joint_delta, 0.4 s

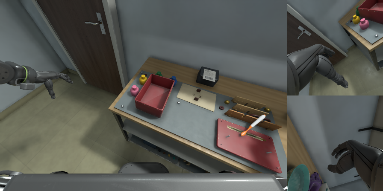R joints 111 116 -112 101 7 -41 41, 358 -749 978, 12 -77 -63, 81 -29 51, 28, tips 12 19 104, 20 60 106, 5 60 105, -8 34 56, -18 33 50. L joints -11 80 23 120 83 -68 7, 441 369 959, 0 0 -100, -94 34 0, 81, tips 13 10 103, 18 -89 104, 3 -90 105, -11 -90 102, -24 -88 86. Torso joints 647. Base. Head 0 52. Camera 126 -1 1311, 62 0 -79, 0 -100 0

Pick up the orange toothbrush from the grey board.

R354547591537696706393500t500500500i500500500m500500500r500500500l501500500 B500500500
